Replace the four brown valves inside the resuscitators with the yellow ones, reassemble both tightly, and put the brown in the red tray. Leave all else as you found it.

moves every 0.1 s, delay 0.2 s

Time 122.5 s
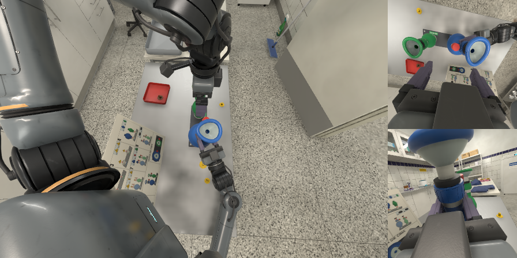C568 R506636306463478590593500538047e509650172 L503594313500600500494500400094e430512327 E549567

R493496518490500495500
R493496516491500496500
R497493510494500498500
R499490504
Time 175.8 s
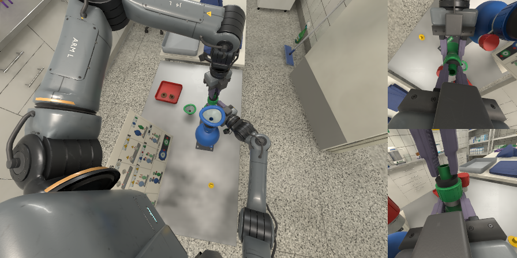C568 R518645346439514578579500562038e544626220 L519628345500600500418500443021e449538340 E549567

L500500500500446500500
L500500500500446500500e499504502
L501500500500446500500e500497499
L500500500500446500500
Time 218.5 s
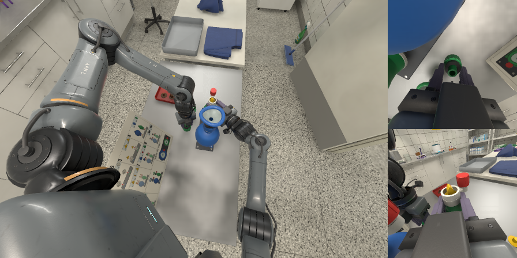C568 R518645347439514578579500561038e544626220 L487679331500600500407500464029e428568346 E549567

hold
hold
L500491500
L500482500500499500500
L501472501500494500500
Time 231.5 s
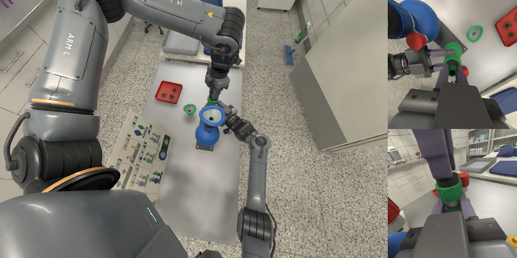C568 R518645347439514578579500561038e544626220 L519628345500600500470500595021e450533338 E549567

L500500501500554500500
L500500500500554500500e499501501
L500500500501554500500
L500500500500550500510
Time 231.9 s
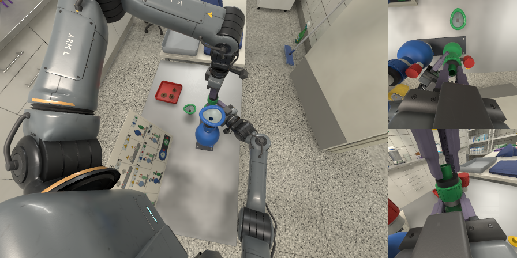C568 R518645347439514578579500561038e544626220 L519628345500600500549500587021e450533338 E549567

L500500500500531500500
L500500500500511500500
hold
hold
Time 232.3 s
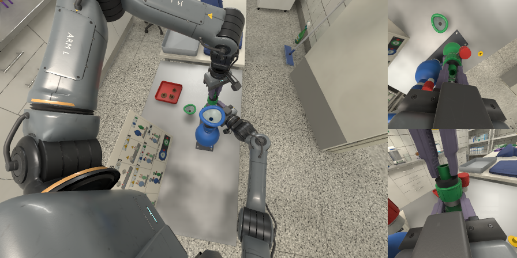C568 R518645347439514578579500561038e544626220 L519629345500600500589500545021e451532338 E549567

hold
L500500500500496500500
L500500500500477500500
L500500501500457500500
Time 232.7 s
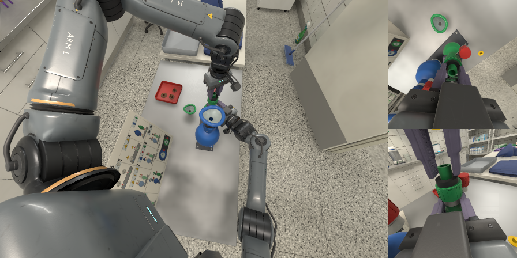C568 R518645347439514578579500561038e544626220 L519629345500600500588500547031e451532338 E549567

L500500501501448500500
L500500500501446500500
L500500499500446500500
L500500500500446500500
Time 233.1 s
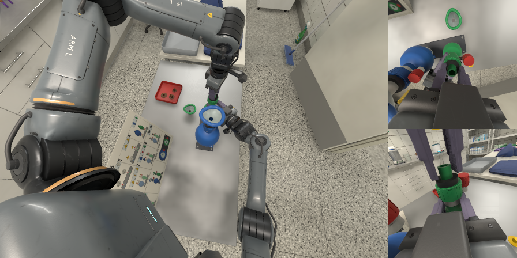C568 R518645347439514578579500561038e544626220 L519629345500600500544500590031e450535339 E549567

L500500500500446500500
L500500500500446500500e499500500
L500500500500446500500e500495498
L501499500501447500500
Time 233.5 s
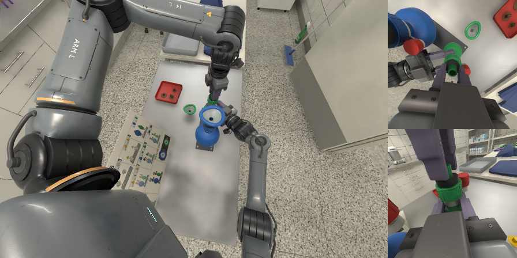C568 R518645347439514578579500561038e544626220 L519629345500600500464500593031e449540341 E549567

L500500500501446500500e500497499
L500500501500446500500
L500500500500446500500e499502501
L500501500500446500500e500499500
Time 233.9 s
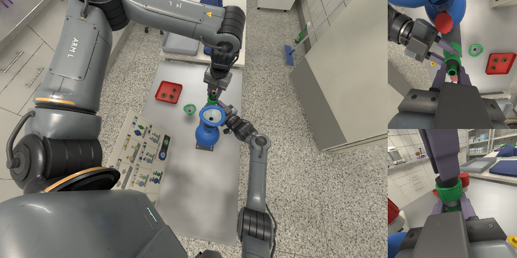C568 R518645347439514578579500561038e544626220 L519628345500600500407500537031e449538340 E549567

L500500500500446500500e499499500
L500499500500446500500
L500500500500446500500e501498499
L500501500500446500500
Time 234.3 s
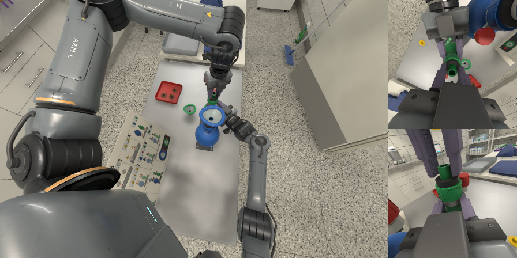C568 R518645347439514578579500561038e544626220 L520628345500600500409500458031e449539341 E549567

L500500500500447500500e499502501
L499500500500446500500e500498499
L500500500500446500500
L500500500500446500500e500500500
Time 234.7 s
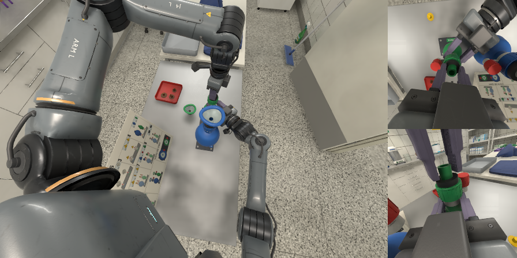C568 R518645347439514578579500561038e544626220 L519629345500600500469500405031e449539341 E549567

L500500500500446500500e501496499
L500499500500450500500
L500500500500469500500
L500500501500489500500
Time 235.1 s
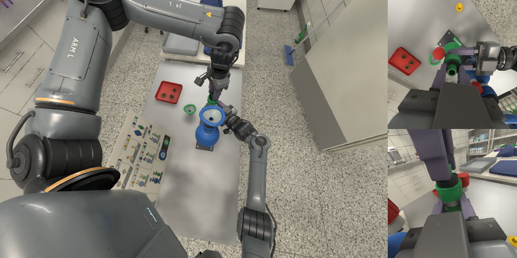C568 R518645347439514578579500561038e544626220 L519629345500600500548500412031e449539340 E549567

hold
L500500500500500500469
hold
hold
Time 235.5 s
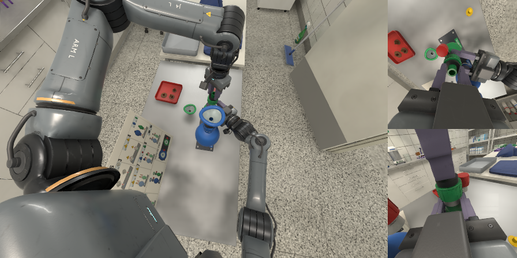C568 R518645347439514578579500561038e544626220 L519629345500600500564500423031e449540341 E549567

hold
hold
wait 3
L500500500500523500500e502493497
L500500500500546500500
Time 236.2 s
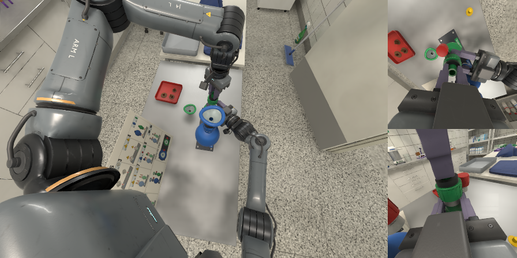C568 R518645347439514578579500561038e544626220 L519629345500600500564500423021e449540341 E549567

L500500500500554500500
L500500500500554500500e502491496
L500500500500554500500
L500500500500554500500
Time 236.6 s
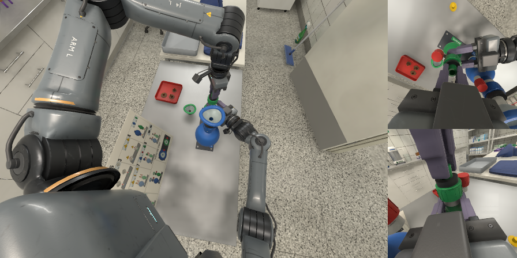C568 R518645347439514578579500561038e544626220 L519628345500600500504500400021e449536339 E549567

L500500499500554500500
L500500500500554500500e502497499
L500500500500553500500
L500500500500553500500e501501500
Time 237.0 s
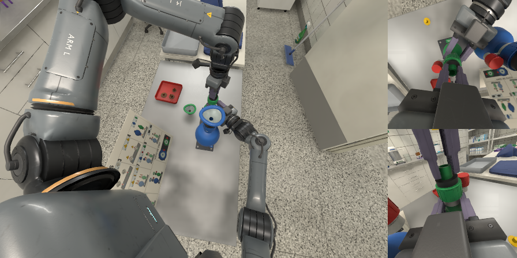C568 R518645347439514578579500561038e544626220 L519628345500600500437500422021e450533338 E549567

L500500500500554501500
L500500500500554500500e501501500
L500500500500554500500e500502501
L500500500500554500500
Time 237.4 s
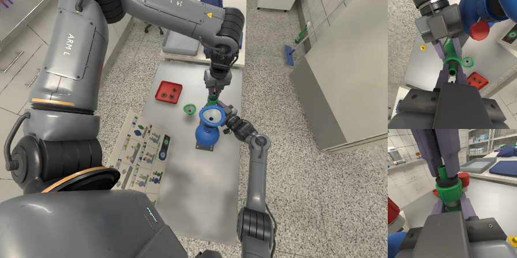C568 R518645347439514578579500561038e544626220 L519628345500600500400500492021e450533338 E549567

L500500500500554500500e500500500
L500500500500554500500
L500500500500554500500e500502501
L500500500501554500500
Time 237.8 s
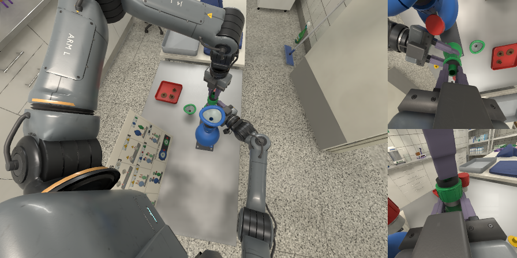C568 R518645347439514578579500561038e544626220 L520629345500600500427500568021e450533338 E549567

L500500500501554500500
L500500500500554500500e499502501
L500500500500554500500
L500500500500554500500e499502501
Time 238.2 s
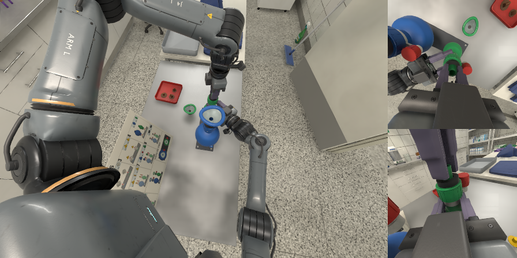C568 R518645347439514578579500561038e544626220 L520629345500600500500500600021e450532338 E549567

L500500500500554500500
L500500501500550500510
L500499501500531500500
L500499500500511500500
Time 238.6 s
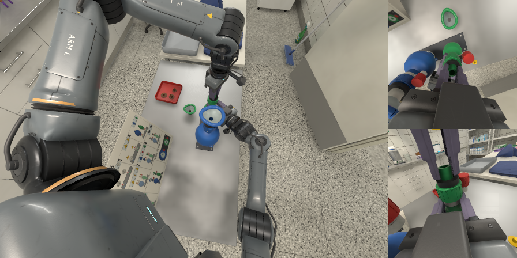C568 R518645347439514578579500561038e544626220 L519629345500600500573500568021e450533338 E549567

hold
hold
hold
L500500500500496500500
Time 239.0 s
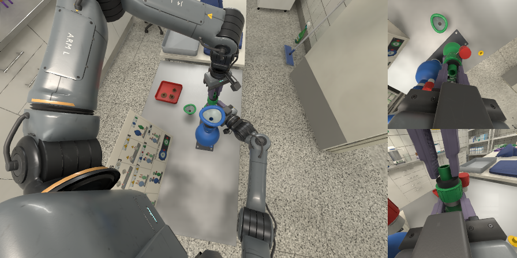C568 R518645347439514578579500561038e544626220 L519629345500600500589500545031e450532338 E549567

L500500500501478500500
L500500500501458500500
L500500500500449500500
L500501501500447500500
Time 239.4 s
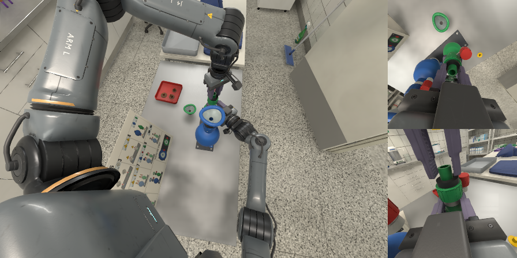C568 R518645347439514578579500561038e544626220 L519629345500600500582500558031e450533338 E549567

L500500501500447500500
L500500500500447500500
L500500500500447500500
L500500500500448500500e499500500
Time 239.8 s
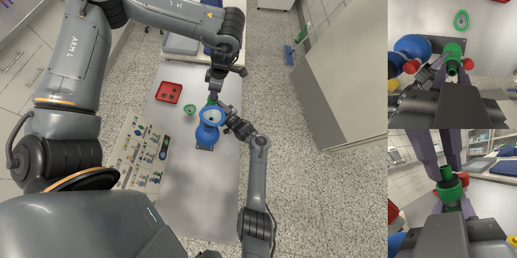C568 R518645347439514578579500561038e544626220 L519629345500600500516500599031e449537340 E549567

L500501500500448500500e500494498
L500500500501447500500
L500500500500447500500e499502501
L500500500500448500500e500499500
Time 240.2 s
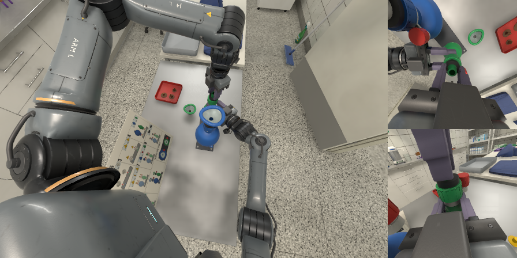C568 R518645347439514578579500561038e544626220 L519629345500600500441500580031e449538340 E549567

L500500500500448500500
L500500500500447500500e500500500
L499500500500447500500e501496498
L500499500500447500500
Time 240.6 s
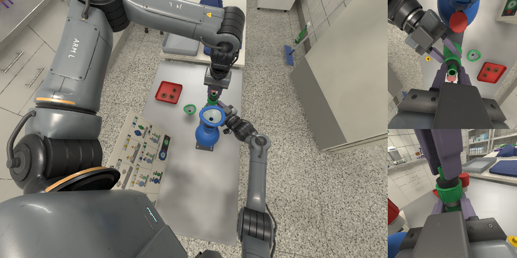C568 R518645347439514578579500561038e544626220 L519629345500600500400500503031e449539341 E549567

L500500500500447500500e501501500
L500500500500447500500e501497499
L501500500500448500500
L500500500500448500500e500500500
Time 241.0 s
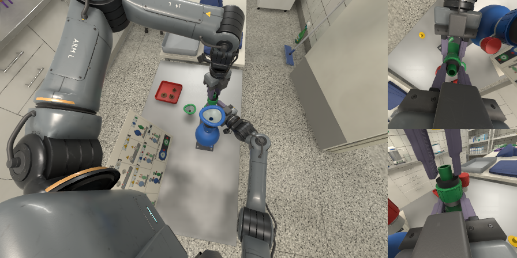C568 R518645347439514578579500561038e544626220 L519629345500600500422500437031e449539341 E549567

L500500500500447500500e501498499
L500500500500447500500
L500500500500448500500e500500500
L499500500500451500500e501497499
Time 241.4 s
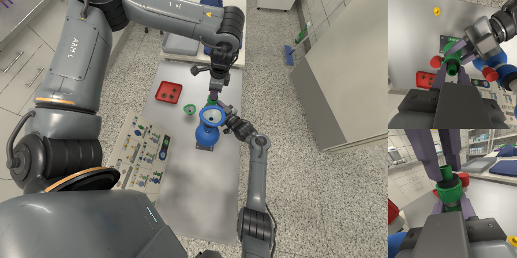C568 R518645347439514578579500561038e544626220 L519629345500600500491500400031e449539341 E549567

L500499500500469500500
hold
hold
L500501500500500500470
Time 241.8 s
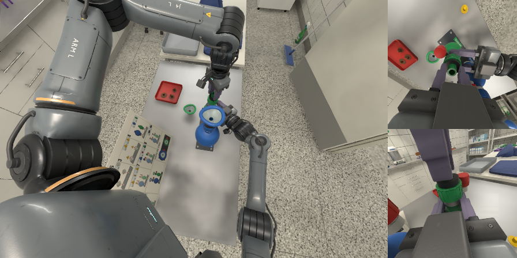C568 R518645347439514578579500561038e544626220 L519629345500600500554500416031e449539341 E549567

hold
L500500500
hold
hold
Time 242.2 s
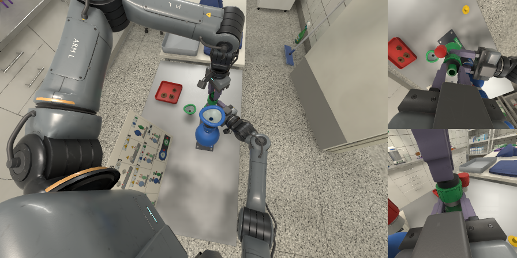C568 R518645347439514578579500561038e544626220 L519629345500600500555500417024e449539341 E549567

hold
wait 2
L500500500500523500500
L500500500500545500500e502490496
L500500500500552500500
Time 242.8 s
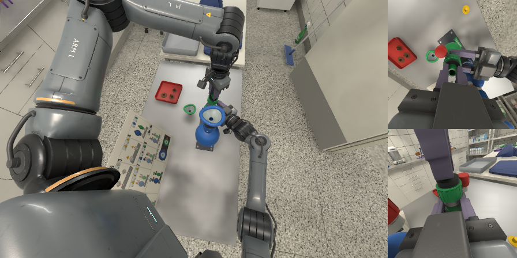C568 R518645347439514578579500561038e544626220 L519629345500600500543500410021e449539341 E549567

L500500500500552500500
L500500500500553500500
L500500500500553500500e504489495
L500500500500553500500e503496498
